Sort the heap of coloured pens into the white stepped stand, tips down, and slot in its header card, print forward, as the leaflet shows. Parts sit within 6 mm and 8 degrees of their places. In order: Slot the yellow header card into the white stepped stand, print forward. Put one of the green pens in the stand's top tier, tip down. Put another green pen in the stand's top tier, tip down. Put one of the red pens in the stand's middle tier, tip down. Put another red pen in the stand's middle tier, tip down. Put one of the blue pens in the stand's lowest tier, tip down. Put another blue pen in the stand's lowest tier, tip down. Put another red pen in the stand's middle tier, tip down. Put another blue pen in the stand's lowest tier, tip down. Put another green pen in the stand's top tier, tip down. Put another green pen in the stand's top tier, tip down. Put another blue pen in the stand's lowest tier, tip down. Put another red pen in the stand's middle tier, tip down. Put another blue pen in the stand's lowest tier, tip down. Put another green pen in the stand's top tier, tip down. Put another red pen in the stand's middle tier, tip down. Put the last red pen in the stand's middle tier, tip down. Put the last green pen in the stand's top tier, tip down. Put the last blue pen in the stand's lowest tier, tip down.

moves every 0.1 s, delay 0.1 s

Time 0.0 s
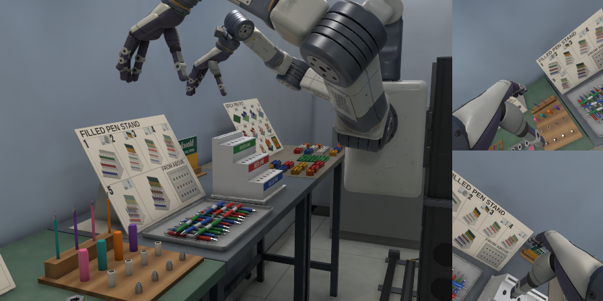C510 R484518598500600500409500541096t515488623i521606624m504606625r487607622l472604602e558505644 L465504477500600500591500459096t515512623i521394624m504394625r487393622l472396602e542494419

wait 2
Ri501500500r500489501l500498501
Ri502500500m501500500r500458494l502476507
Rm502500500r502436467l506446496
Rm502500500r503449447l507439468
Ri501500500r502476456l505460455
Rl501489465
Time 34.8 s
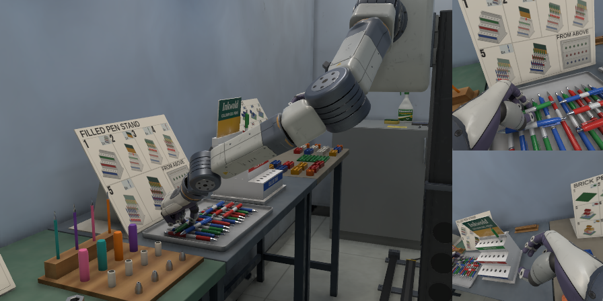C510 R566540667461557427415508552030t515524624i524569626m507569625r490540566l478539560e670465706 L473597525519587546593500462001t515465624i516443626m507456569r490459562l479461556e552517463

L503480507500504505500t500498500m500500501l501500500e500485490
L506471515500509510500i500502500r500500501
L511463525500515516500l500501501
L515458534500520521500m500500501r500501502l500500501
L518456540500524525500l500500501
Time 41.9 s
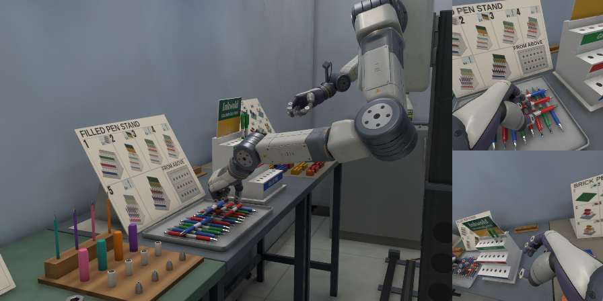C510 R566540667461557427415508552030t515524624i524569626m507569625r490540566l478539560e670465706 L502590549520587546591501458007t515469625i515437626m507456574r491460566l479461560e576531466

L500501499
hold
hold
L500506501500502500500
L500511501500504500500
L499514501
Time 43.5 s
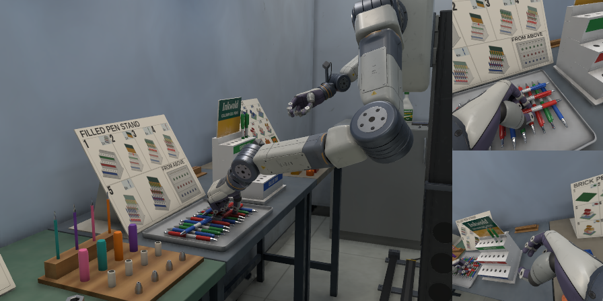C510 R566540667461557427415508552030t515524624i524569626m507569625r490540566l478539560e670465706 L501597549522587545590500456000t515465625i516443626m507456571r490460563l478461557e575533468

hold
L500496501
L501489502500502502500t500496499i500504499
L503479507500506506500m500500501
L506472513501510512500t501497499i501503499l501501501
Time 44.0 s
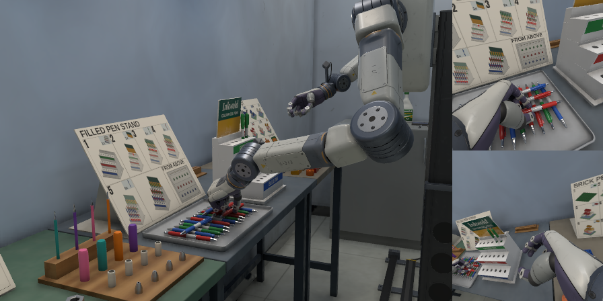C510 R566540667461557427415508552030t515524624i524569626m507569625r490540566l478539560e670465706 L502595549522587545589501455001t515465624i516443626m507456569r490459562l478460556e575532467

L510465521501516519500r500500501
L513463527502522525500m500501501
L515463532502526528500i500503499m500501501l500500501
L516464534502527530500m500500502r500500501
L516464534502528531500
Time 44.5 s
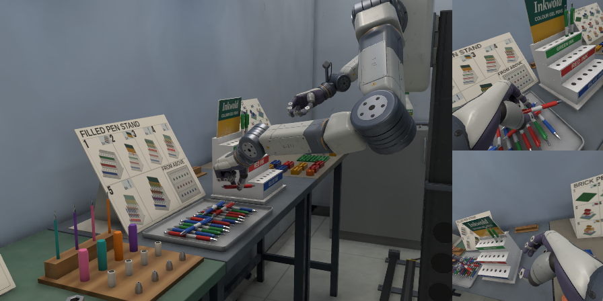C510 R566540667461557427415508552030t515524624i524569626m507569625r490540566l478539560e670465706 L506579560505591542567528432001t515465624i516443626m507457570r490459562l479460557e573527462

L517464534502528531500e481490498
L516464533503528531500e483496502
L517465534503528531500t501497500r500500501
L516467536502529531500l501500501
L516471540502528531500
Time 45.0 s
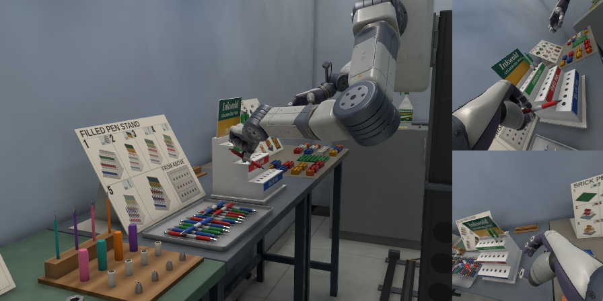C510 R566540667461557427415508552030t515524624i524569626m507569625r490540566l478539560e670465706 L513561576479584549508552415001t515466624i516443626m507456572r490459563l478460557e564523462

L517477546501528531500
L517483551501528531500
L517486555500529531500
L517489558500529531500
L517491558500527530500
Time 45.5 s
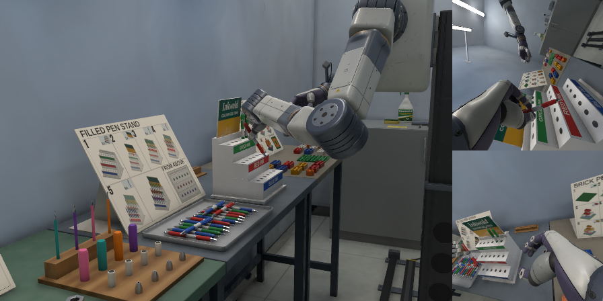C510 R566540667461557427415508552030t515524624i524569626m507569625r490540566l478539560e670465706 L521550600465568564443539428001t515466625i516443626m507456572r490459564l479460558e553533478

L516493556501526528500
L513497550501522524500
L509501541500517519500
L506504528500511512500
L503504517500507507500
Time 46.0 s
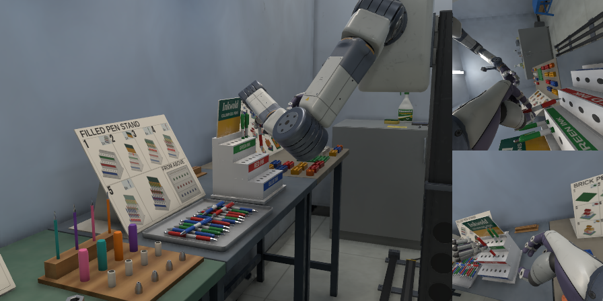C510 R566540667461557427415508551030t515524624i524569626m507569625r490540566l478539560e670465706 L528547626467552579409506458001t515466625i516443626m507456572r490459564l479460558e540538503

L501503507
hold
hold
hold
L500502499500501502500
L500504498499501503500
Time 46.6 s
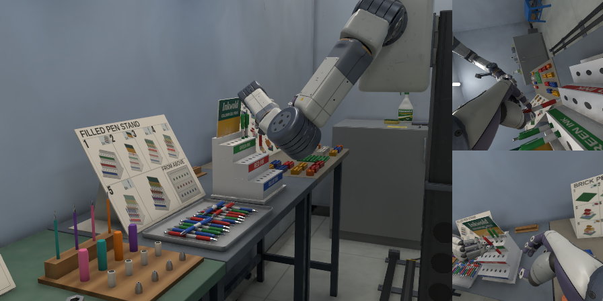C510 R566540667461557427415508552030t515524624i524569626m507569625r490540566l478539560e670465706 L529548630469550581407500464001t515466625i516443626m507456572r490459564l479460558e538538508

L500506498499501503500
L500508499
L500512500
L500516500
L500521501498500499500
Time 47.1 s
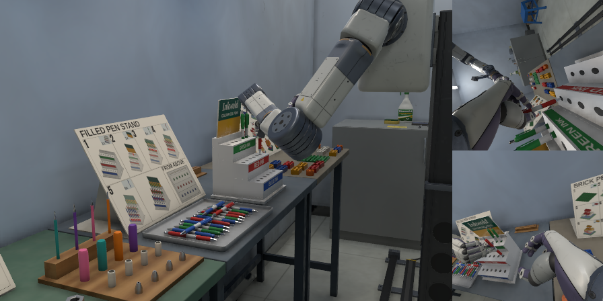C510 R566540667461557427415508552030t515524624i524569626m507569625r490540566l478539560e670465706 L529551630468550581406497465001t515466625i516443626m507456572r490459564l479460558e539539507

L500523502497500498500
L499522502
L499518501t500498499i500502500
L500512500499500500500t500499500i500501500
L500506499t500501500i500499500
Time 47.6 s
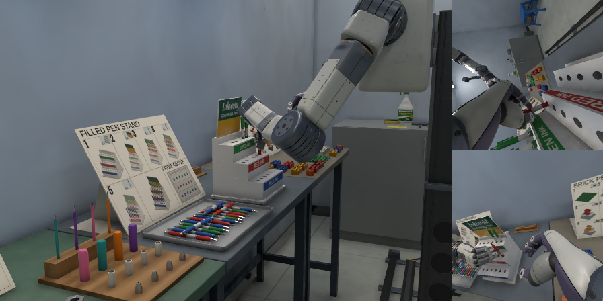C510 R566540667461557427415508552030t515524624i524569626m507569625r490540566l478539560e670465706 L528562631469552579406497465001t515466625i516443626m507456572r490459564l479460558e541541508

L500502499t500503500i500497499
L500501500t500505500i499495500
hold
Lt500502500m500500501r500500501l500500501
Lt500499499m500500502
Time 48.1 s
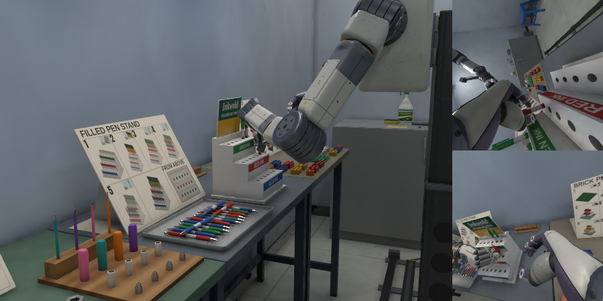C510 R566540667461557427415508552030t515524624i524569626m507569625r490540566l478539560e670465706 L529563630469553579406497465008t515470625i515438626m507456572r490459564l479460558e541541508

L501498498i500500499
L502495494r500501501l500501501
L502492487500497500500
L501490479500492499500
L499490471500485497500
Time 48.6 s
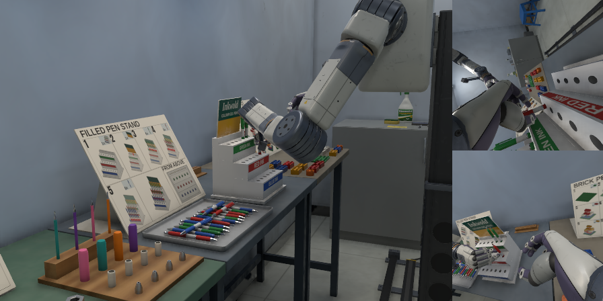C510 R566540667461557427415508552030t515524624i524569626m507569625r490540566l478539560e670465706 L529562628468553579407497464007t515469624i515438625m507456574r490460566l479461560e541540506

L495492464500477496500e527501461
L491496461501470495500e540506463
L487500461501465494500e554513471
L485502461501462494500e567519483
L483502461500460494500e578524499
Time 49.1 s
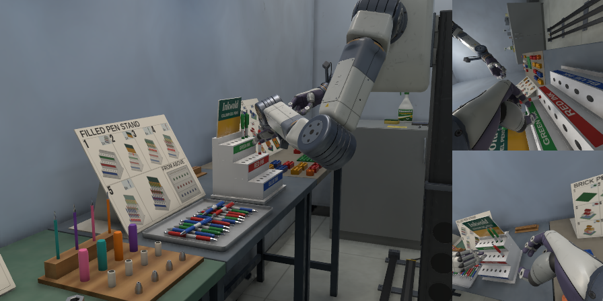C510 R566540667461557427415508552030t515524624i524569626m507569625r490540566l478539560e670465706 L525559611444556561428503431007t515469624i515438625m507456574r490460566l478461560e556542489

L482503461500460494500e582524514
L481503460500460494500e582521528
L480506461500460494500e579517541
L480511462499460493500e567511546
L480519464499460493500e549507544
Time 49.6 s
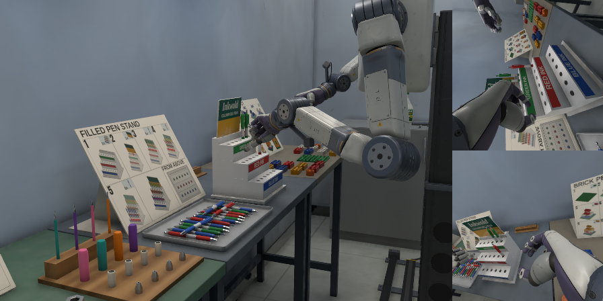C510 R566540667461557427415508552030t515524624i524569626m507569625r490540566l478539560e670465706 L515560590424563517486509401007t515469624i515438625m507456574r490460566l478461560e593552496

L480525467499460493500e533504540
L479531469500460493500e520504539
L479534471500460493500e509504538
L479537471500461494500e497506534
L479537471500462494500e484507526
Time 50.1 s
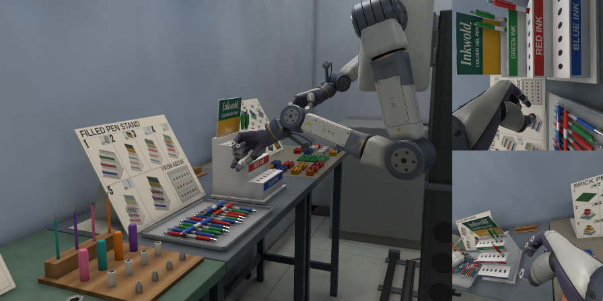C510 R566540667461557427415508552030t515524624i524569626m507569625r490540566l478539560e670465706 L506573571438572469551507414007t515469624i515438625m507456574r490460566l478461560e608554514

L480534472500466494500e475506516
L482530475500472495500e470505507
L486523480500479496500e473503500
L491516486499487498500e480502497
L496508493499494499500e489501497
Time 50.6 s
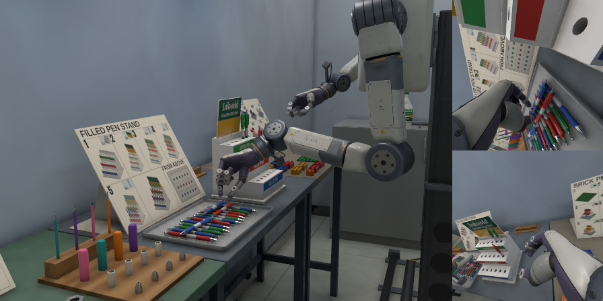C510 R566540667461557427415508552030t515524624i524569626m507569625r490540566l478539560e670465706 L498588557468577444587501451007t515469624i515438625m507456574r490460566l478461560e598557520

L499504497e495500498
Le498500499
hold
hold
L500506501501499500500e497500497
L500512501e494500494
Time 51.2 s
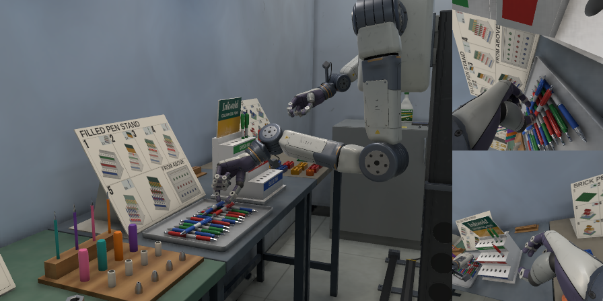C510 R566540667461557427415508552030t515524624i524569626m507569625r490540566l478539560e670465706 L497590555472576442590500456007t515469624i515438625m507456574r490460566l478461560e595557519

L500515500e493500492
L499514500t500496500i500504500e493499491
L499510500e492499491
L500506500t500496500e492499491
L500503500t500496500i501504500e492499492
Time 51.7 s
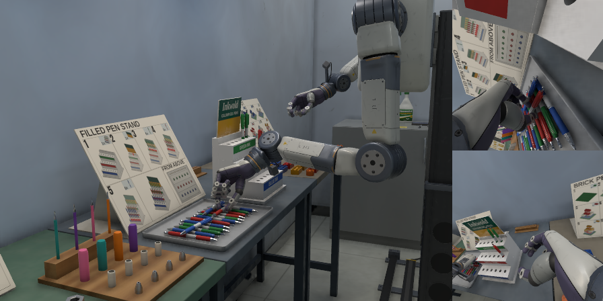C510 R566540667461557427415508552030t515524624i524569626m507569625r490540566l478539560e670465706 L497596555472577442590500457003t515467624i516441625m507456574r490460566l478461560e591557515

Lt500501500i500501500e493499492
Lt501497499i501504499m499501499r500500499l500499499
Lm500501497r500500497l501499498
Lt501495499i501504499l501500497
Lm500500497r500500497l501500497
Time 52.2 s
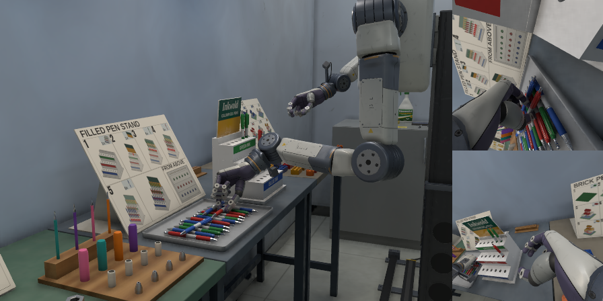C510 R566540667461557427415508552030t515524624i524569626m507569625r490540566l478539560e670465706 L497597555472577442590500457001t515465624i516443625m506457573r490460565l478461559e589556513

Lm500500497r500499498
Li500504499r500499498l500499498
hold
L500498500
L501493501i500503499e495499495
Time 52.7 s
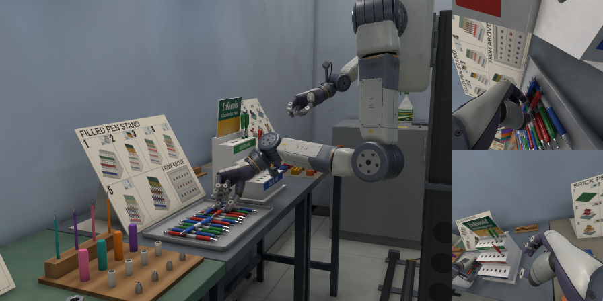C510 R566540667461557427415508552030t515524624i524569626m507569625r490540566l478539560e670465706 L497597555472577442590500457000t515465624i516443626m507457569r490459561l479460555e589556513

L502484504503499500500t500497499e490498490
L504474509508498499500l500500501e484497487
L508464517515495498500m500500501e488498493
L512456526522493498500r500500501e492500502
L516450533528491497500e492501506
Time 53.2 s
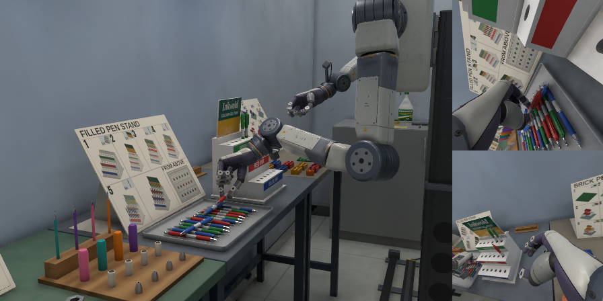C510 R566540667461557427415508552030t515524624i524569626m507569625r490540566l478539560e670465706 L499586560475585453592505461001t515465624i516443625m507457569r490459561l478460556e584556509

L520448537532489496500e488501507
L521448540534488496500e486500508
L521450541535488496500e484500509
L520456541535489496500i500502499e484499507
L521463543536489496500e486499505
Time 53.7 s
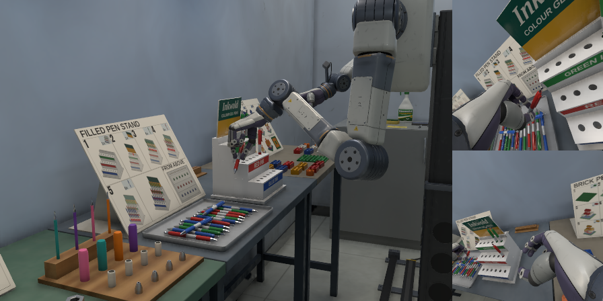C510 R566540667461557427415508552030t515524624i524569626m507569625r490540566l478539560e670465706 L509562581485599501598515484001t515465624i516443625m507457570r490459562l478460556e579556512

L522473547536488496500e491499505
L523482550536488495500e497500505
L522491551535488495500e500500504
L521497552533489496500e499500504
L518502547528491497500e495500505
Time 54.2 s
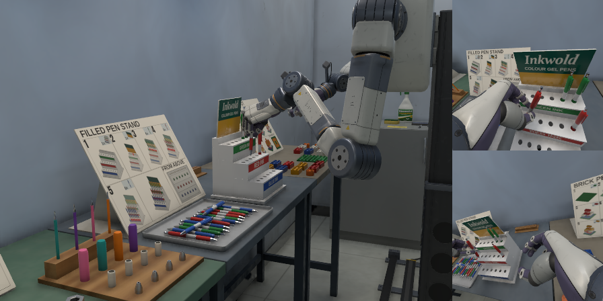C510 R566540667461557427415508552030t515524624i524569626m507569625r490540566l478539560e670465706 L520551607486583554599509512001t515465624i516442625m507457570r490459562l478460556e575556515

L514504539523493497500e491500505
L509505529516495498500e491500505
L504505518509497499500e496500505
L502504510
hold
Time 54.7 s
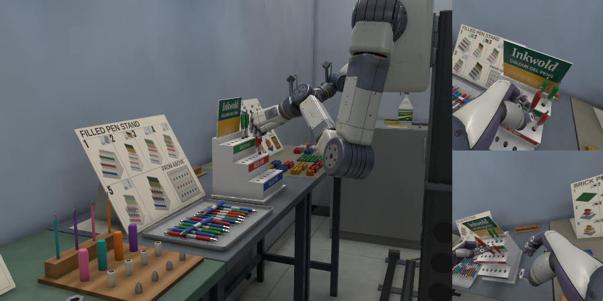C510 R566540667461557427415508552030t515524624i524569626m507569625r490540566l478539560e670465706 L525552623482565574597500523001t515465624i516442625m507457570r490459562l478460556e573556518

L500501501
hold
hold
L499503500501500500500
L499507499502499499500
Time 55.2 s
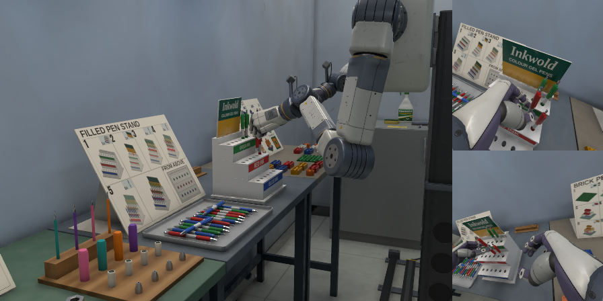C510 R566540667461557427415508552030t515524624i524569626m507569625r490540566l478539560e670465706 L525553624482564574597500523001t515465624i516442625m507457570r490459562l478460556e573556519

L499512499
L499516499
L499523501498500500500
L499527501496500499500e501499497
L500525502t501498499e500499498
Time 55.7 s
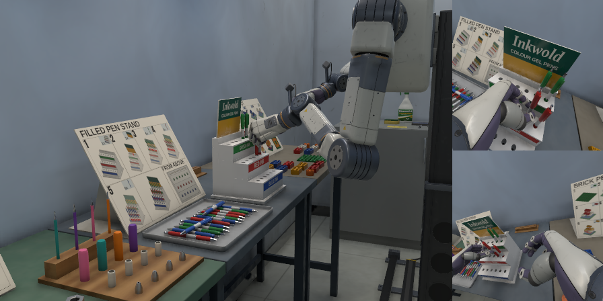C510 R566540667461557427415508552030t515524624i524569626m507569625r490540566l478539560e670465706 L525560624482565574597499524001t515465624i516442625m507457570r490459562l478460556e575556517

L500519501t501498500
L500512500t500499500i500501500
L500506500t500501500i500499500
L500502500t500503500i500496500
Lt500505500i500495500
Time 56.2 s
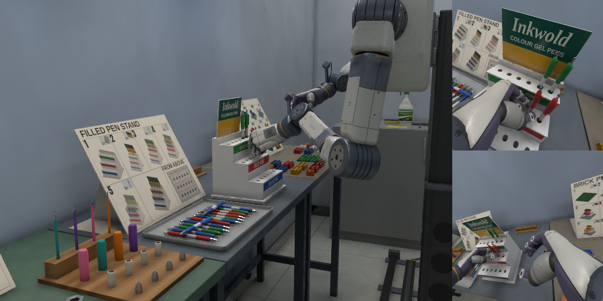C510 R566540667461557427415508552030t515524624i524569626m507569625r490540566l478539560e670465706 L525567624483566573597499524002t515466624i516442625m507457570r490459562l478460556e575556516

Lt500504500i499496500
Li499497500m500500502r500500502l500500501
Ll500501502
L500498498t500498500i500501500m500500502r500500502l501501503
L501495494i500501500m500500502r500500502
L500493485498501500500m500500502r500500502
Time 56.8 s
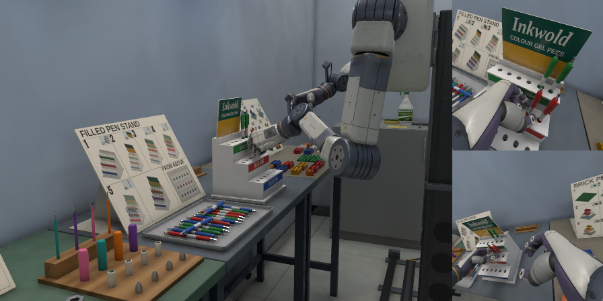C510 R566540667461557427415508552030t515524624i524569626m507569625r490540566l478539560e670465706 L525567624483566573597499524008t515470624i515437625m507457572r490459564l478461558e576556516

L498491475495502500500l500500501
L493491462489504501500e484491469
L487493450484506502500m499500501e475485459
L481498442479508503500e469479453
L477502438476510503500e468473451
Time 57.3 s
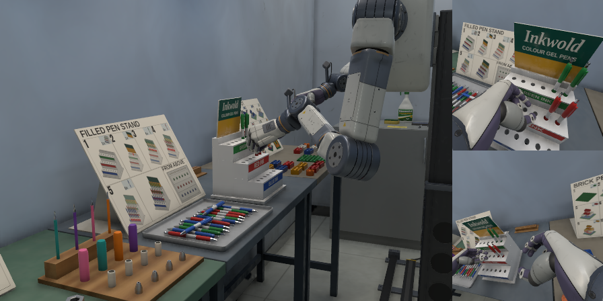C510 R566540667461557427415508552030t515524624i524569626m507569625r490540566l478539560e670465706 L522564609485575565598503519006t515468624i515438625m507457574r490459566l479461560e570552504

L475505437473511504500e468467451
L475507437473511504500e470463452
L474509438472510504500e473460457
L472512439471511504500
L470516442470511504500
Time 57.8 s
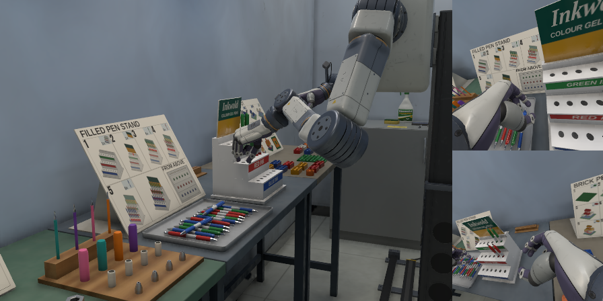C510 R566540667461557427415508552030t515524624i524569626m507569625r490540566l478539560e670465706 L511567577488595529599514498006t515468624i515438625m506457574r490459566l479461560e556536480

L468520443469512504500
L467523445468512504500
L467525445467513505500
L468527447468512505500e490481491
L469527448469512505500
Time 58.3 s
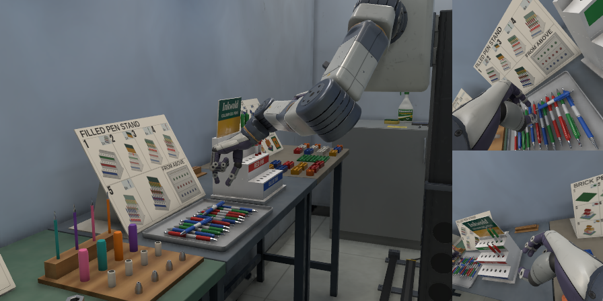C510 R566540667461557427415508552030t515524624i524569626m507569625r490540566l478539560e670465706 L495577547481596481595512470006t515468624i515438625m506457574r490459566l479461560e548521469

L472526452473510504500
L478525460478509503500
L484520471484506502500
L491514482490504502500
L496508492496502501500
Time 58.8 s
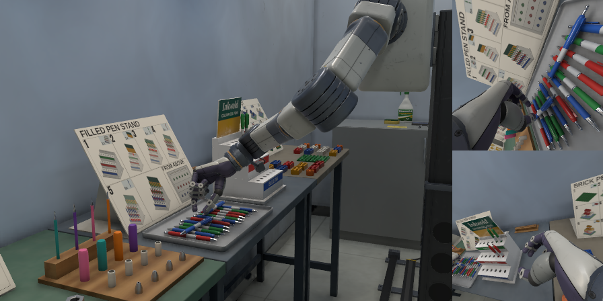C510 R566540667461557427415508552030t515524624i524569626m507569625r490540566l478539560e670465706 L482589524470579447588501452006t515468624i515438625m506457574r490459566l479461560e546517467

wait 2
L500500500
hold
L501501501
L504505506500501500500
L507510510
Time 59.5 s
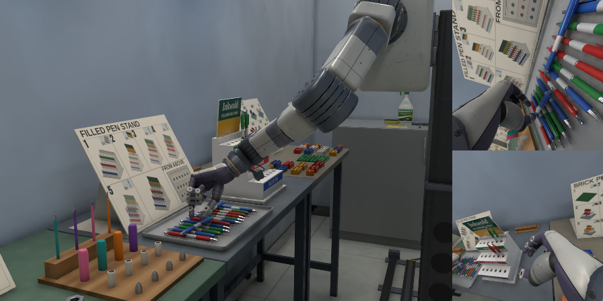C510 R566540667461557427415508552030t515524624i524569626m507569625r490540566l478539560e670465706 L481591522468577444587500450006t515468624i515438625m506457574r490459566l479461560e546517467

L506513509
L503513504500501500500t500495500i501505500
L501511500
L500507500i500505500
Lt500496500i500505500
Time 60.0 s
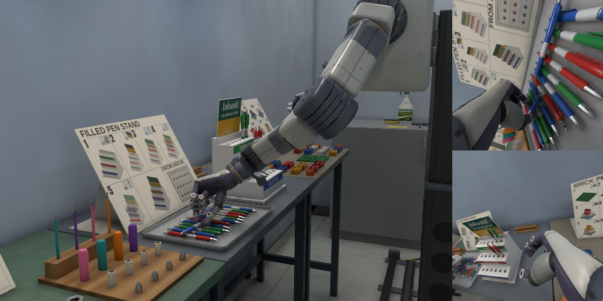C510 R566540667461557427415508552030t515524624i524569626m507569625r490540566l478539560e670465706 L483596525467577445586500449001t515465624i516441625m506457574r490459566l479461560e547521470

L500501500t500497499i500503499m500500499l500500499
Lt501496498i501504498m500500497r500500498l500500498
Lr500500497l500500497
Lm501500497
Lt501496499i500503499m500500497r500500497l501499498
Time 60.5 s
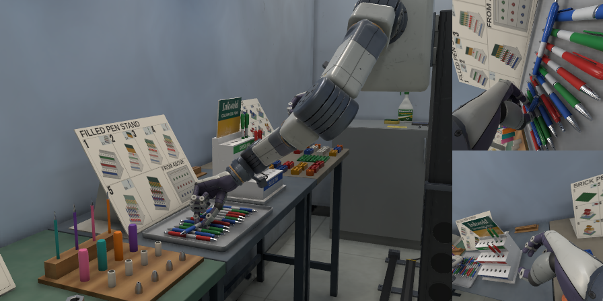C510 R566540667461557427415508552030t515524624i524569626m507569625r490540566l478539560e670465706 L483597525467577445586500449000t515465624i516442625m506457572r490459564l478461558e548521470

hold
hold
hold
L500495501
L502489503501499500500t501497499l500500499
L507479510505498499500i500502500
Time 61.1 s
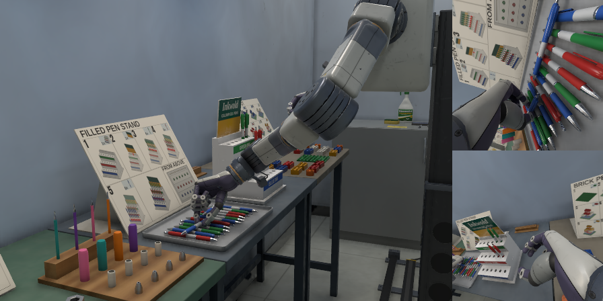C510 R566540667461557427415508552030t515524624i524569626m507569625r490540566l478539560e670465706 L483596525467577445586500449000t515465624i516442625m506456569r490459561l479460556e547521470

L515472519511496498500t500497500e497491494
L524465531518493497500l500500501
L531463541523491496500t500498500
L537462548527490495500r500500501
L539463552528490495500m500500501
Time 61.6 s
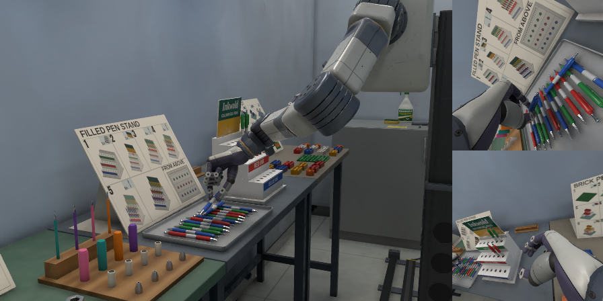C510 R566540667461557427415508552030t515524624i524569626m507569625r490540566l478539560e670465706 L493581539476590464591508459001t515465625i516442626m506456569r490459561l479460556e547519468

L539467553529490495500e507519512
L538470554529490495500e508525518
L537475557529489495500e512532525
L536481559529490495500e517538533
L535487562529490495500e523541538
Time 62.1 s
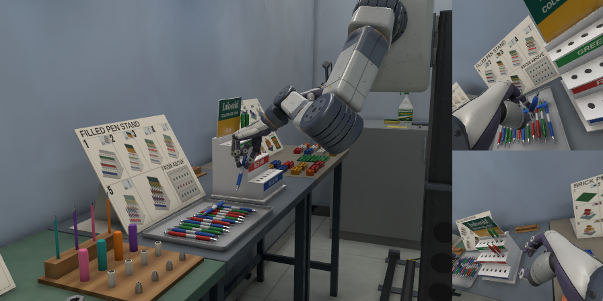C510 R566540667461557427415508552030t515524624i524569626m507569625r490540566l478539560e670465706 L513567568486599508597515482001t515465625i516442626m506456570r490459562l479460556e552529474

L535490564529491494500e528542542
L535491565529491494500e532539545
L534493565529491495500e536534546
L533495565529491495500e539529546
L531496562527491495500e539523544
